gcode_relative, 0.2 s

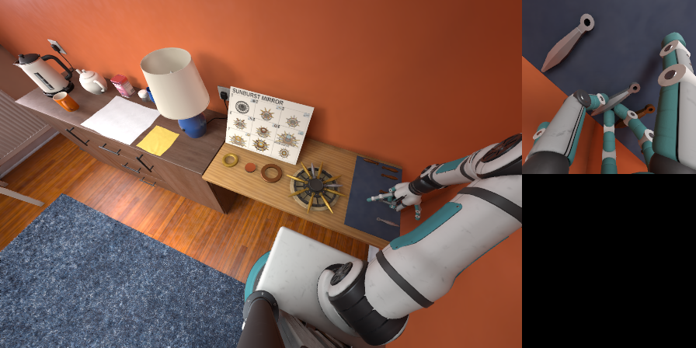R 538 -224 21, 0 -1 -100, 100 -1 0, 16, tips 0 -15 146, 104 -34 137, 9 13 146, -10 14 147, -103 -34 137. Base. Camera 4 212 830, 46 20 -87, 40 -91 0

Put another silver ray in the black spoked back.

G91 G1 X0.3 Y0.0 Z7.9 A0.0 B0.0 C0.0 S1.0
